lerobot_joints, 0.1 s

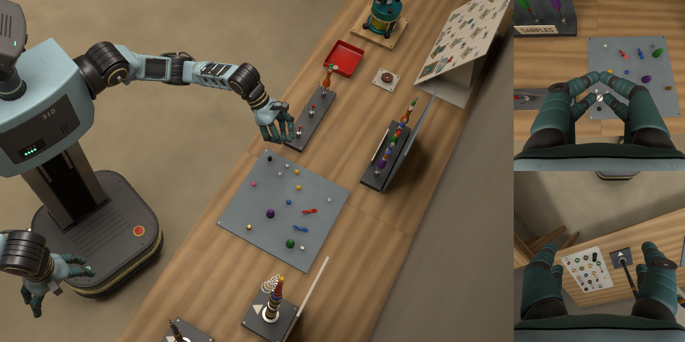R joints 129 33 -110 81 -59 98 134, 499 -172 1132, 0 0 -100, 0 100 0, 112, tips 19 -66 131, 19 66 131, -19 66 131, -19 -66 131. L joints -6 45 36 113 45 -84 98, 472 538 965, 64 19 -74, 29 -96 1, 0, tips 19 7 130, 19 -6 130, -19 -11 131, -19 13 131. Torso joints 660. Base. Camera 966 -86 2239, -32 34 -88, 66 75 5
{"right_j1.pos": 129.3, "right_j2.pos": 33.0, "right_j3.pos": -110.3, "right_j4.pos": 80.6, "right_j5.pos": -58.6, "right_j6.pos": 98.1, "right_j7.pos": 133.9, "right_grip.pos": 100, "right_thumb_x.pos": 18.6, "right_thumb_y.pos": -65.8, "right_thumb_z.pos": 131.2, "right_index_x.pos": 18.6, "right_index_y.pos": 65.7, "right_index_z.pos": 131.2, "right_middle_x.pos": -18.6, "right_middle_y.pos": 65.7, "right_middle_z.pos": 131.2, "right_ring_x.pos": -18.6, "right_ring_y.pos": -65.7, "right_ring_z.pos": 131.2, "left_j1.pos": -5.7, "left_j2.pos": 45.4, "left_j3.pos": 36.0, "left_j4.pos": 113.2, "left_j5.pos": 44.8, "left_j6.pos": -84.0, "left_j7.pos": 98.2, "left_grip.pos": 0, "left_thumb_x.pos": 18.6, "left_thumb_y.pos": 6.8, "left_thumb_z.pos": 130.1, "left_index_x.pos": 18.6, "left_index_y.pos": -6.5, "left_index_z.pos": 130.1, "left_middle_x.pos": -18.6, "left_middle_y.pos": -11.1, "left_middle_z.pos": 131.4, "left_ring_x.pos": -18.6, "left_ring_y.pos": 12.8, "left_ring_z.pos": 131.2, "t1.pos": 660.4, "forward.pos": 0.0, "left.pos": 0.0, "turn_left.pos": 0.0}

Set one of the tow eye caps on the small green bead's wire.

{"right_j1.pos": 129.3, "right_j2.pos": 33.0, "right_j3.pos": -110.3, "right_j4.pos": 80.6, "right_j5.pos": -58.7, "right_j6.pos": 98.1, "right_j7.pos": 133.9, "right_grip.pos": 100, "right_thumb_x.pos": 18.6, "right_thumb_y.pos": -65.8, "right_thumb_z.pos": 131.2, "right_index_x.pos": 18.6, "right_index_y.pos": 65.7, "right_index_z.pos": 131.2, "right_middle_x.pos": -18.6, "right_middle_y.pos": 65.7, "right_middle_z.pos": 131.2, "right_ring_x.pos": -18.6, "right_ring_y.pos": -65.7, "right_ring_z.pos": 131.2, "left_j1.pos": -5.8, "left_j2.pos": 47.9, "left_j3.pos": 44.9, "left_j4.pos": 109.0, "left_j5.pos": 48.2, "left_j6.pos": -87.8, "left_j7.pos": 93.3, "left_grip.pos": 0, "left_thumb_x.pos": 18.6, "left_thumb_y.pos": 5.1, "left_thumb_z.pos": 129.4, "left_index_x.pos": 18.6, "left_index_y.pos": -3.4, "left_index_z.pos": 128.7, "left_middle_x.pos": -18.6, "left_middle_y.pos": -5.0, "left_middle_z.pos": 129.1, "left_ring_x.pos": -18.6, "left_ring_y.pos": 6.4, "left_ring_z.pos": 129.0, "t1.pos": 660.4, "forward.pos": 0.0, "left.pos": 0.0, "turn_left.pos": 0.0}
